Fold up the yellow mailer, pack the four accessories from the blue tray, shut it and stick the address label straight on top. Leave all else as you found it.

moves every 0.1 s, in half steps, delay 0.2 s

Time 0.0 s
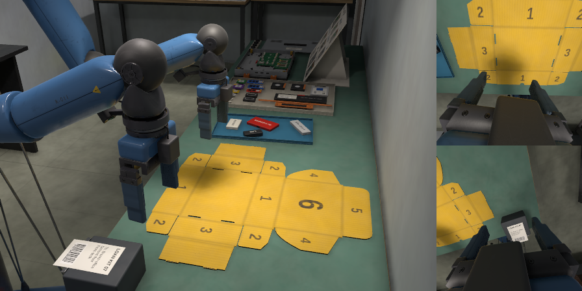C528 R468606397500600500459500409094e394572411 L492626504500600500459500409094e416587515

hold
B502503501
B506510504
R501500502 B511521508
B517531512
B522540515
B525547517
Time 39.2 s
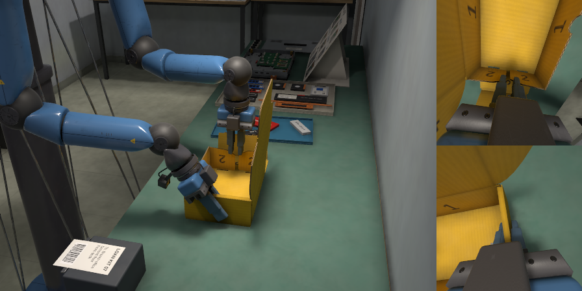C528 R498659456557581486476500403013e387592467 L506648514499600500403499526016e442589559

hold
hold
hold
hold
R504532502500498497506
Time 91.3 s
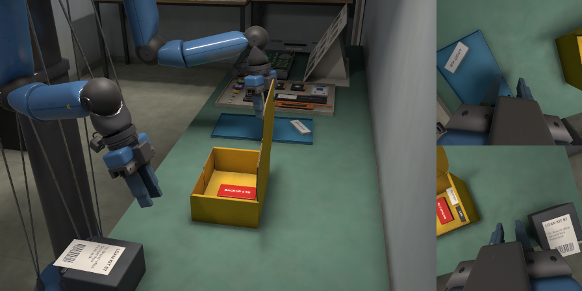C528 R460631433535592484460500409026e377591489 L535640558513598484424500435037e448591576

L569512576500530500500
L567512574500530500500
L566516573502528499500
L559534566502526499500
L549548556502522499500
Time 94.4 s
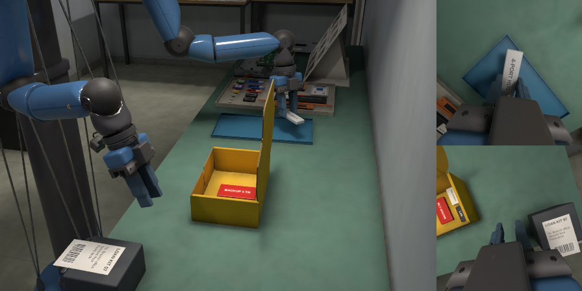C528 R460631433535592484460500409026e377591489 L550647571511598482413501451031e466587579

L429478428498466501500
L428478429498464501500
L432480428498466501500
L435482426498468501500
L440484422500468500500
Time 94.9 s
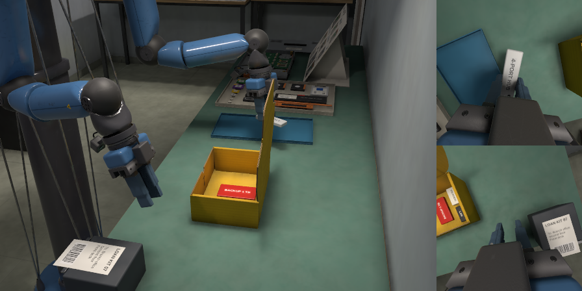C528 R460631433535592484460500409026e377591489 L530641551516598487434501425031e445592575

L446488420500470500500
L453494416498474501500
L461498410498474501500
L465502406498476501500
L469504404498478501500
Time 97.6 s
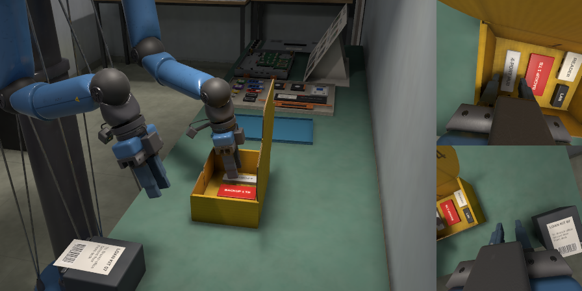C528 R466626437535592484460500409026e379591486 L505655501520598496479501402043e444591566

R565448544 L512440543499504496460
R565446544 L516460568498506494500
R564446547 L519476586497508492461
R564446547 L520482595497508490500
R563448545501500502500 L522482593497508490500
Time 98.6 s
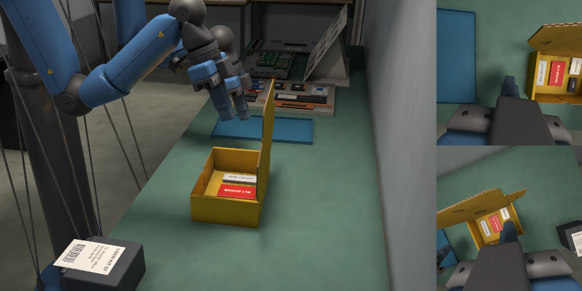C528 R503597462534593484459500409000e417588477 L515631535530595489468499405000e430592580

R567450540 L578470545498508491500
R575466521501500502500 L581470539497508490500
R580482503500500507500 L578472535498506491500
R549494496500500507500 L550482520499504496500
R515498497
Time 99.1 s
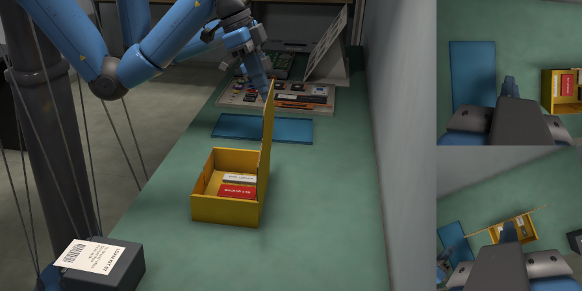C528 R522584473537592485460501408000e437579480 L534623549538591484461500408000e437592577

hold
hold
hold
hold
R503502500 L503500500
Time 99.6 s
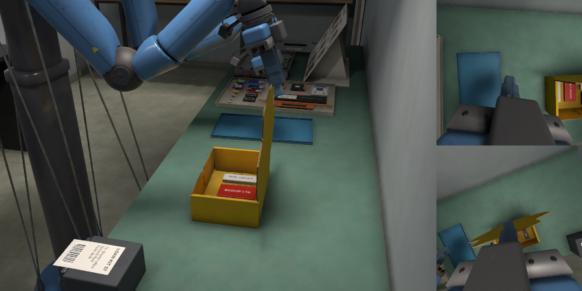C528 R528583472534593485460500409000e443575480 L541621552540590483459500409000e442592576

hold
R501500502
hold
hold
hold
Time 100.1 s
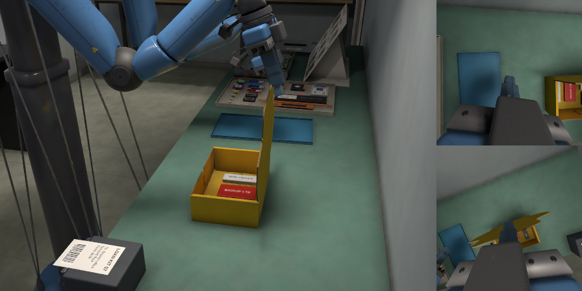C528 R529583472534593485460500408000e443575480 L541621552540590483460500409000e442592576

B499497503
R500500500 B497488513
B495475526
B494464537
B492457543
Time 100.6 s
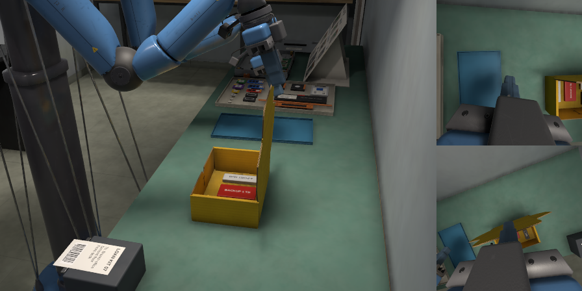C528 R529583473534593486461500408000e443576479 L540621553540590483461500408000e440592575

B492456545
B493460542
B494468534
B496479522
B499492510
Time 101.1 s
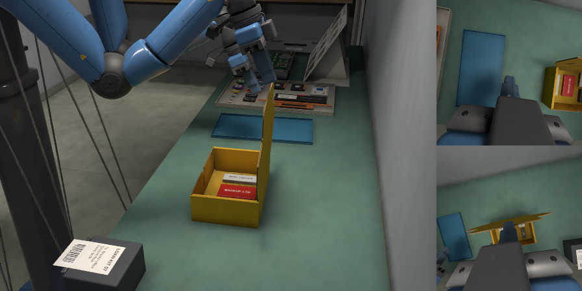C528 R524583475537593492476501403000e440576468 L522620555543590490476501403000e422592563

hold
hold
hold
hold
hold
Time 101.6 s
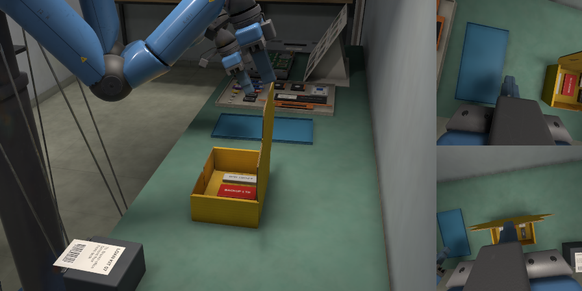C528 R524583477537593493480500402000e439576466 L519621558542590491480500402000e418592560

hold
hold
hold
hold
R503518500
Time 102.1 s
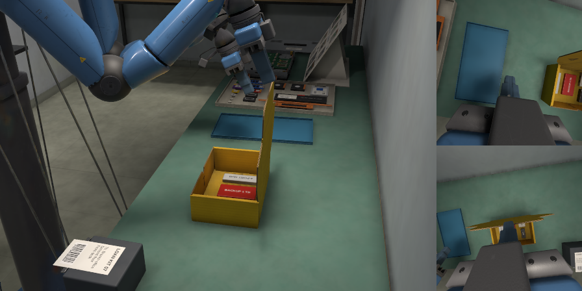C528 R524583476537593493480501402000e439576466 L519621557543590492480500402000e418592559

R504534499500502500500
R502532499
R497522500
R491516502
R485512503
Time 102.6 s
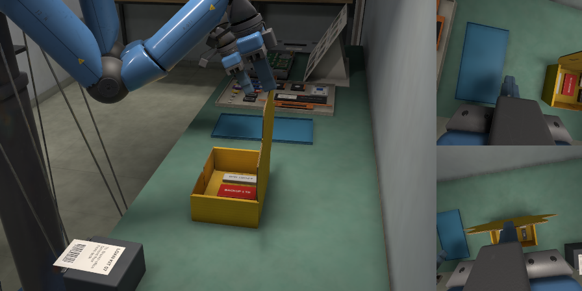C528 R525588477537593493479500402000e437577465 L519621557543590492480500402000e418592559

R476514505
R469520508498500501500
R462528509499500498500
R457536509499500498500
R457542509499500498500
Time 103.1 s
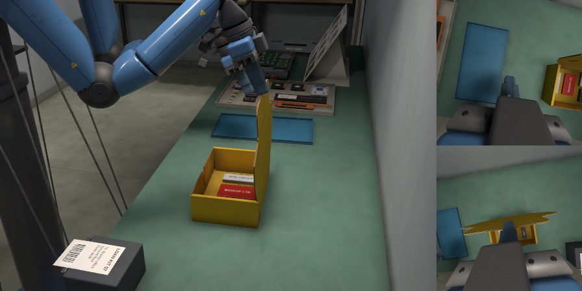C528 R519590477538592492479500402000e433580465 L519621557543590492480500402000e418592559

R462548509499500498500
R470554507500500497500
R479554505499498496500
R485554503499500496500
R492554503499500496500
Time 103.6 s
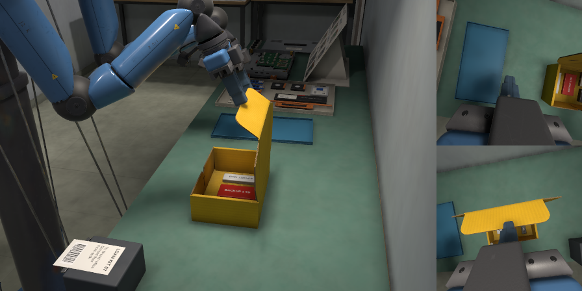C528 R508598480542590491479500402000e418587464 L519621557543590492480500402000e418592559

R501556502499500496500
R509554498499500496500
R519552496498500494500
R520546493498500494500 L503500498
R484524485 L515500484501502502500
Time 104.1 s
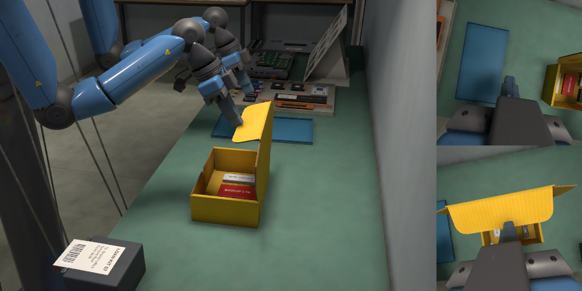C528 R507613480547588490479500402000e409589461 L519621557543590492480500402000e418592559

R445506469 L527498470502506503500
R447500442501498504500 L530496463504508505500
R469500421499494508500 L529494461504506505500
R489500408498492511500 L530496460502506503500
R499502401498492511500 L531498462502506503500
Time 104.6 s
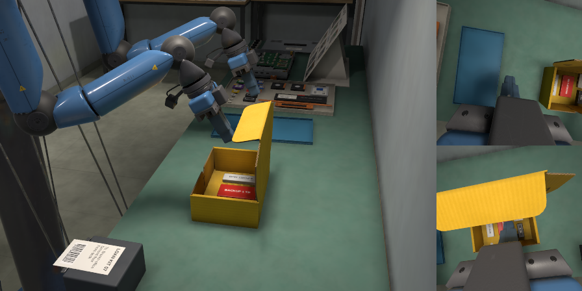C528 R501618473548587490480500402000e400591457 L524621552540591491476501403000e424591559

R506502401497492512500 L534498465504506505500
R510502403497494512500 L532496466504506505500
R521502407498494511500 L530496463502506503500
R535500412499494508500 L529496461502506503500
R548500417498496507500 L524496462502506503500
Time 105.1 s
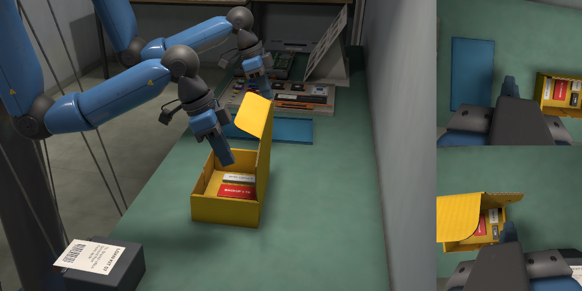C528 R501619446539592492488497401000e402591453 L532620541536593492471503404000e436588556

R559500429498498504500 L515498464
R551498472500498503500 L504500462501502502500
R537498513 L495498464
R518498521 L495498479
hold
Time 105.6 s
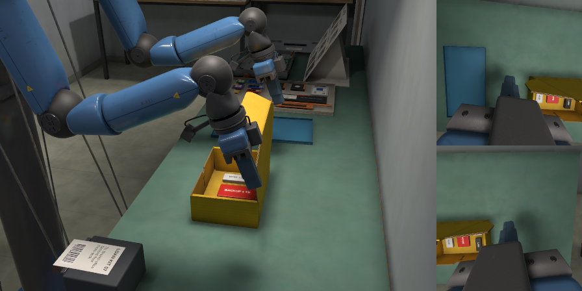C528 R514619428534594493492496400000e419587447 L538619530533594493467505406000e443586552

hold
hold
R500500500
hold
L499500498
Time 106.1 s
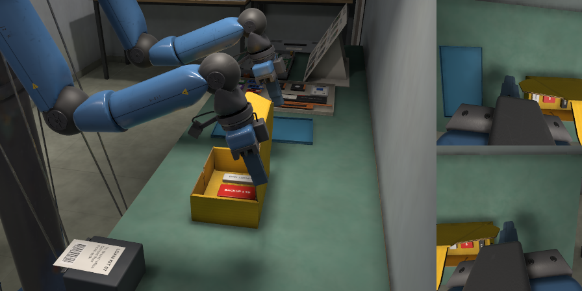C528 R516619430534594493492495400000e421586448 L537619528533594493467504406000e443586551

R499498498 L499500498
hold
hold
hold
R502500516498496501500 L487500492500498500500
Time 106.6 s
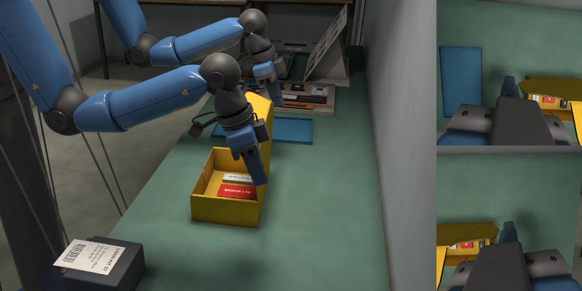C528 R516619430534594493492495400000e421586448 L537619528533594493467504406000e443586551

R501500529498494501500 L477500485500496500500
R499500526 L477500485500496500500
R493498518 L484498489
R487498512 L484500495
R483500510 L480500497
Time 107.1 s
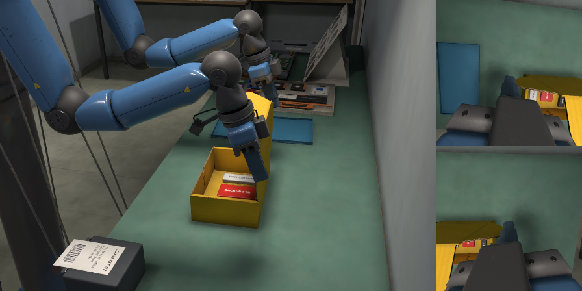C528 R516619434533594493495495400000e421586449 L534619525533594494469505405000e440587550

R478502514 L475500496
R473500517 L470500493
R469498523 L463500490
R470500530 L461500484
R473500535 L461500477
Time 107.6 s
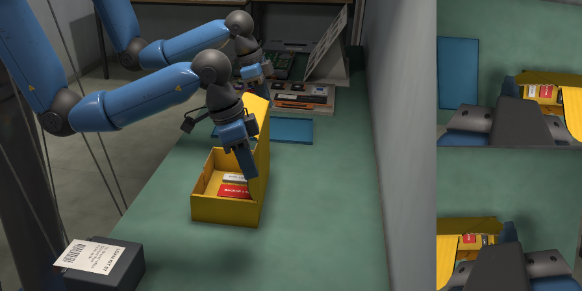C528 R511619437533594492494494400000e416588450 L528619525534594494470505405000e435588551

R475500536 L463500473
R479500543 L468500467
R486500545 L471500461
R492500546 L476500461
R495500536503500500500 L483500467498500501500
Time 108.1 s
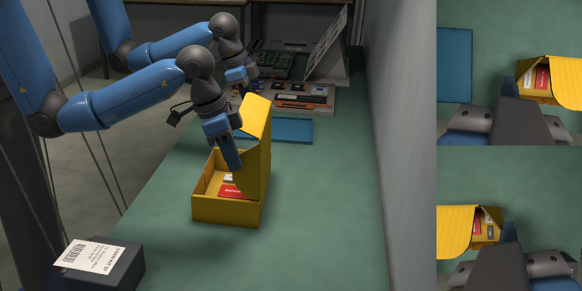C528 R504619447534594493495494400000e408590453 L517620518533594494469505405000e427590551

R493496490513504500500 L497496512489496506500
R492490442523508501500 L513490558479494508500
R503484430527508500500 L528484564474492509500
R522482442527508500500 L540482547476492511500
R545482460527508503500 L555482521477492512500
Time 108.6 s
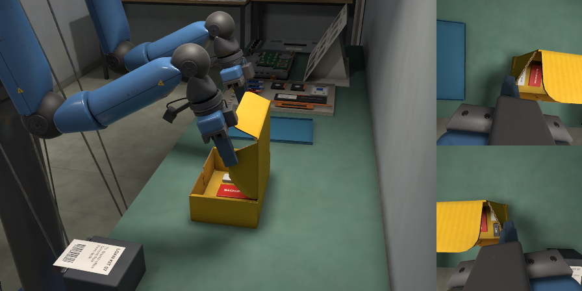C528 R502619446533594500491503400000e407590452 L516619519530594487472496404000e427590553

R562482479527508503500 L565484497477490509500
R557488513523508501500 L551488468479490508500
R541494539518508501500 L525492449482494509500
R518494531510504500500 L505494464
R501494512 L497496490497498500500
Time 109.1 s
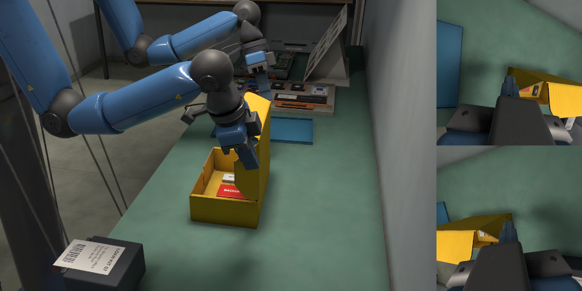C528 R514614439533592522484528405000e420586445 L529614522523592468482472406000e441587554

hold
R498500501
R500502503 L500500497
R498502514500502500500 L497500482500502500500
R495500524 L490500470
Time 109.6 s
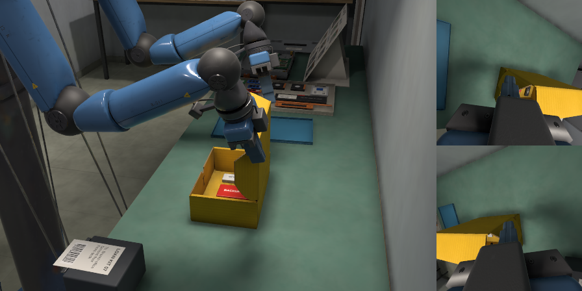C528 R516613443533591525482532407000e422585445 L530614517522591464484467407000e443586553

R492498523 L484498475500502500500
R489498518 L484498485
R492500516 L486500488
R495500516 L490500487
R499500518 L493498483
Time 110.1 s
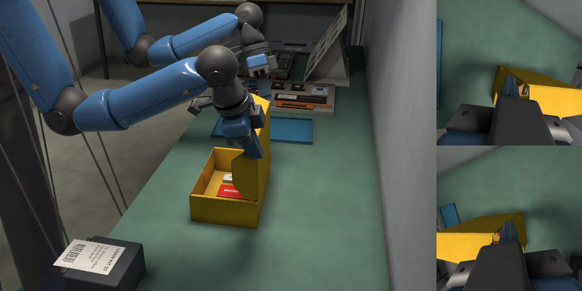C528 R514614448534591525481532407000e420586448 L527614512522591464482467407000e441586551

R501500522502500499500 L494500482
R496502518 L490500487497500500500
R487504512503500498500 L485504496495500496500
R472508513505498494500 L470508503492502493500
R459512515506496488500 L456512505492504493500
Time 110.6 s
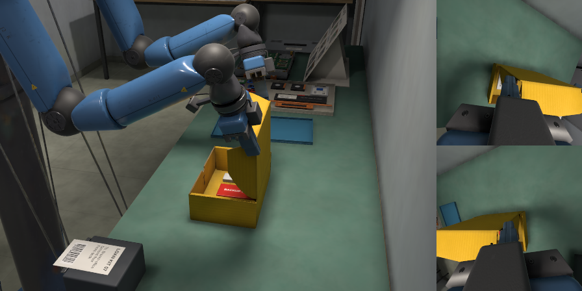C528 R513614451534591524481532407000e418587449 L525614509522590464482467407000e438587551

R455518516506496488500 L451516504490504493500
R455520516507496490500 L452520503490504493500
R458524514507496490500 L456524500490504493500
R460528513506496488500 L457528499490506493500
R461532511506496488500 L458532501490506493500
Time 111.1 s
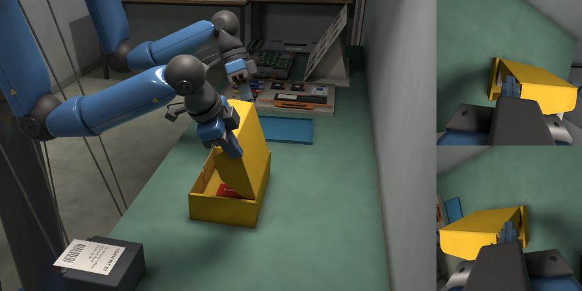C528 R504617454542586528486537408000e404591450 L515617512529586458478463410000e425591555

R464536512506496488500 L462536499490504493500
R467538509504496489500 L464538499491504492500
R470540510504496489500 L468540497491506492500
R473544507507496490500 L470544497490506493500
R476546508507496490500 L473546497490506493500
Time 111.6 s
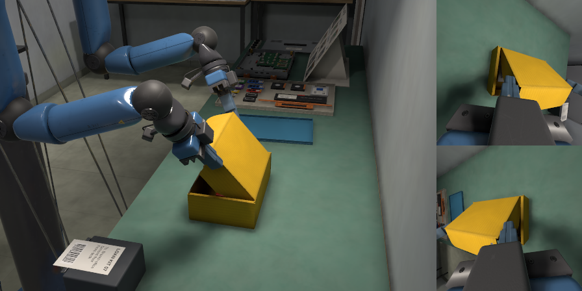C528 R493625456551580533494542409000e387592454 L505625514535579450472458414000e408592559

R480546507506496488500 L478546497492506493500
R484544505504496489500 L482544499492506493500
R490528493 L493526508
R492502479 L504504522497502502500
R492464469499504506500 L521482542491494512500
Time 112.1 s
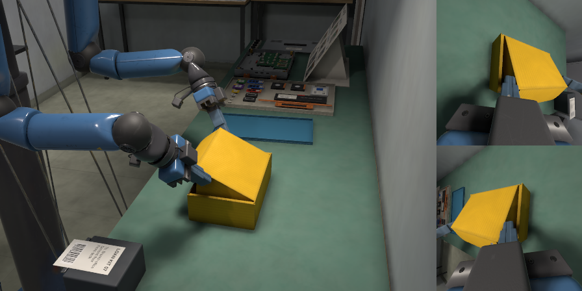C528 R487636457558572538501546411000e377592457 L499636515539572443465454418000e397591561

R489434471496510511500 L536466555484488519540
R484424492494512512500 L541464539479486523540
R482428516494514512500 L541474512479486523540
R480434537495514514500 L540480487481486524540
R481442549495512514500 L537484470481486524540
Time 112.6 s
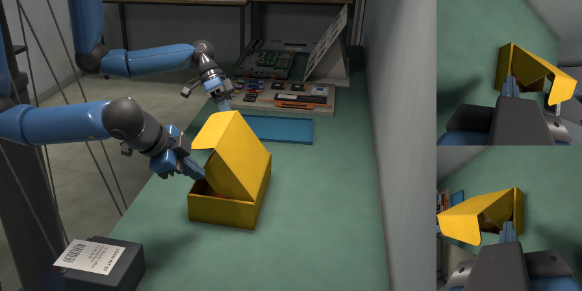C528 R483623452555577532492543410000e376591457 L506631524534569436479439424000e408592559

R490460557494510512500 L534488462479486523540
R499480563494510509500 L529494461481486521540
R510500570498508507500 L509506461483488520531
R516514575499506506500 L487518460483490517500
R517518577499504506500 L469526458485490516500
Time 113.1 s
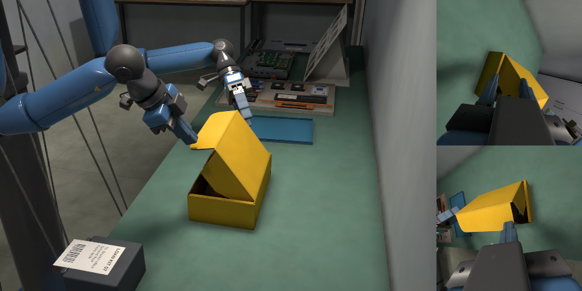C528 R481612465550584522478537410000e377592454 L515628517528564428502425434053e419592559

R515518571499504506500 L463530463486490515500
R508512544 L475534476492494509500
L490532490497498502500
L499520498
R500498497500500500500
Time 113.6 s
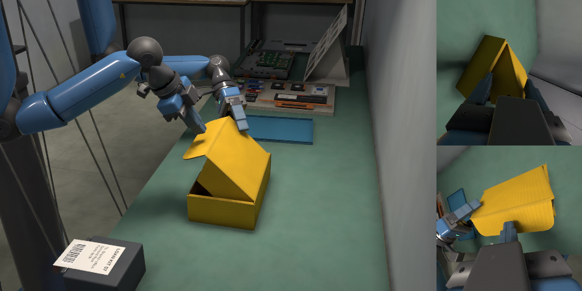C528 R485616483547587519472534410000e384592452 L509635507526558423518418445070e415592559

R502500499 L500508500
hold
hold
hold
R493528500500506500500
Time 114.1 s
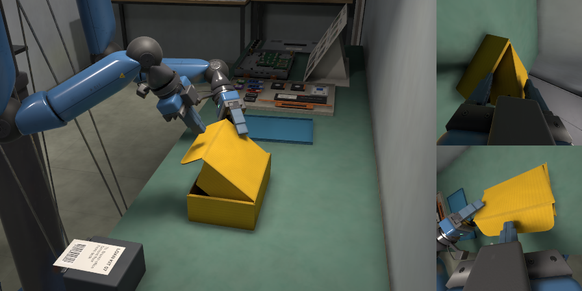C528 R484616483547586519472534410000e384592452 L509636507527557422518418446069e415592559

R486556501500510500500
R492558499
R505548496500502500500
R518542494
R526538491 L500508497503502500500
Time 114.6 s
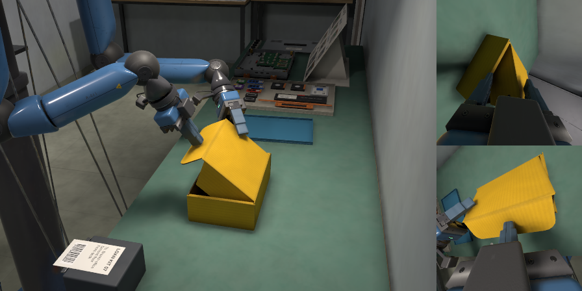C528 R483626483548586517469534412000e380592451 L509636507527557423518418446069e415592559

R520528493 L504510492510510503500
R510516497 L505512486518520504500
R504510499 L505514484522526506500
R503510500 L503514483522526506500
R502512499 L498514487524524505500
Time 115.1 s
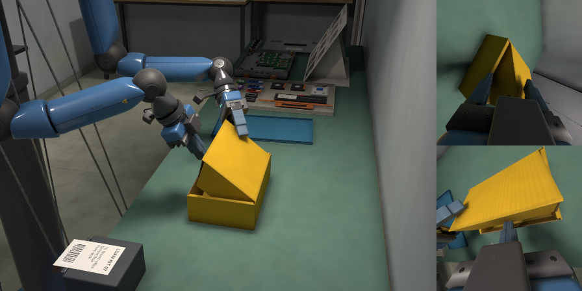C528 R486634483547587516468534412000e382592452 L510637506518564426514423437069e422591558

R500512500 L496516488524522502500
R500514500 L496516491526522501500
R498514501 L494516492524522499500
R497514500 L495516494522520499500
R497512500 L494516495522520499500
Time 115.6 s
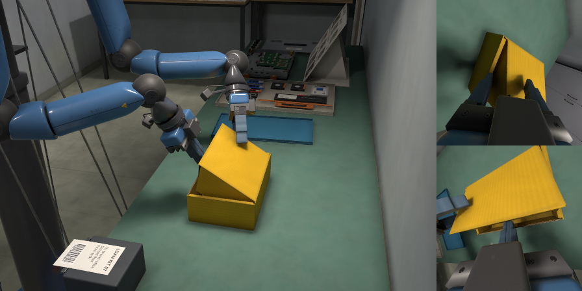C528 R485638483547587516468534412000e381592451 L509639503501580440502440420069e431590554

R498510501 L492516496522520496500
R500510500 L493516498520520497500
R502506499 L496512498
L497510500504506499500
hold
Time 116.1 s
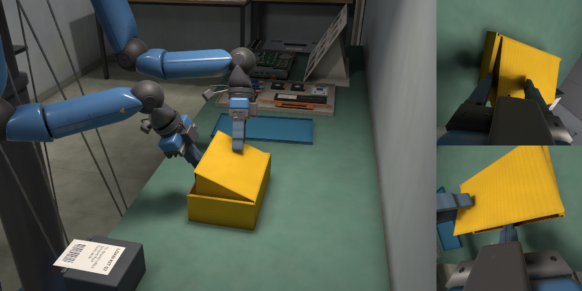C528 R483641483547587516468534412000e379592451 L508640502493589456488455412069e435588551

hold
R477482492 L499502506506504498500
R455470486 L501500512509506498500
R466480488 L504502522509504498500
L507508532510502497500
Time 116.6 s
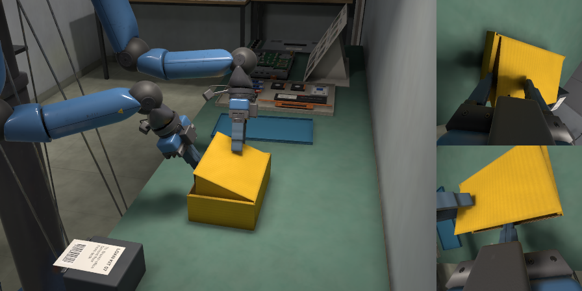C528 R481640482547587516468534412000e377592450 L507641502493590458486457411071e435588551

R498498501 L506524528
L503538515
L502542506
L501540502
L503524500
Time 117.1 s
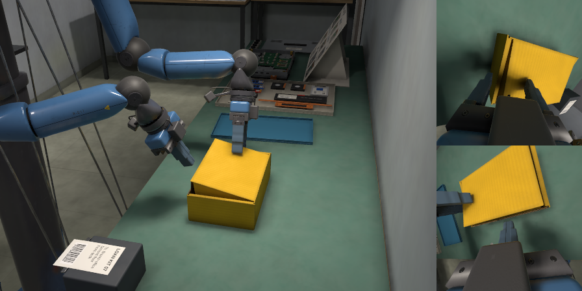C528 R477637481548586516468534412000e372591449 L508645507493592462484462409071e436588551

hold
hold
hold
hold
hold
